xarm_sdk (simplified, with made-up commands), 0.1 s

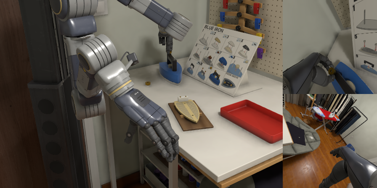R 302 -420 1040, 0 0 -100, 94 -34 0, 96, tips 15 -12 123, 21 106 124, 4 106 125, -13 107 122, -28 104 102. L 261 635 950, 0 0 -100, 2 -100 0, 17, tips 14 -30 124, 24 -63 126, 6 -62 125, -10 -41 58, -22 -41 53. Base. Camera 394 -1031 1441, -16 90 -41, 99 16 -4
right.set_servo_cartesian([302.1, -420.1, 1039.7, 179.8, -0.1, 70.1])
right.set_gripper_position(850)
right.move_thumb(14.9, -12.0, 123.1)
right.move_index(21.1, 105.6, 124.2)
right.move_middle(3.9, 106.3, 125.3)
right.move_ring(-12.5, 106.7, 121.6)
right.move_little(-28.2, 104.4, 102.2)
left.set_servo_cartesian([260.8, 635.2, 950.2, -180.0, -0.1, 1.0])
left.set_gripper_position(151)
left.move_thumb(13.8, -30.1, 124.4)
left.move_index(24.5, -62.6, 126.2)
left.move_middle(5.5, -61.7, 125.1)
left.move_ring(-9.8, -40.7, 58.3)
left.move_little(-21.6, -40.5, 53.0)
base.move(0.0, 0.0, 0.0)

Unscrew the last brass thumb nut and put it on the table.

right.set_servo_cartesian([301.9, -420.1, 1039.9, 179.8, -0.1, 70.1])
left.set_servo_cartesian([263.1, 634.9, 949.6, -180.6, 0.3, 19.5])
left.set_gripper_position(19)
left.move_thumb(18.5, -52.5, 117.3)
left.move_index(21.7, -48.0, 121.1)
left.move_middle(5.3, -51.9, 121.1)
left.move_ring(-9.8, -41.7, 56.3)
left.move_little(-21.6, -41.5, 51.0)
